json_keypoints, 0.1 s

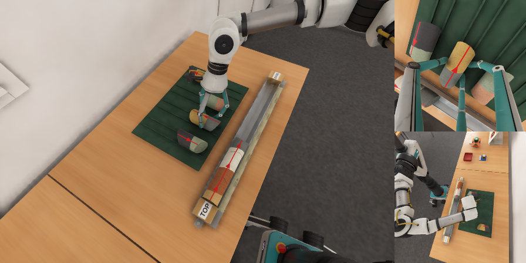R 569 -318 21, 3 23 -97, -13 -96 -23, 47, tips 0 -41 201, 18 17 200, -17 17 199. Base. Camera 445 49 584, 21 -46 -86, -92 -39 -1
{"arm": {"points": [564.4, -345.3, 137.7, 573.0, -285.8, 28.6, 564.2, -350.5, 13.2], "thumb": [0.0, -40.7, 200.6], "index": [18.3, 16.9, 199.9], "middle": [-17.3, 16.8, 199.4]}, "base": [0.0, 0.0, 0.000]}

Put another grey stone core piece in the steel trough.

{"arm": {"points": [564.4, -346.1, 142.4, 572.1, -293.5, 31.6, 565.0, -344.9, 19.5], "thumb": [0.0, -14.4, 195.9], "index": [22.9, 4.7, 199.9], "middle": [-14.4, -1.5, 196.4]}}
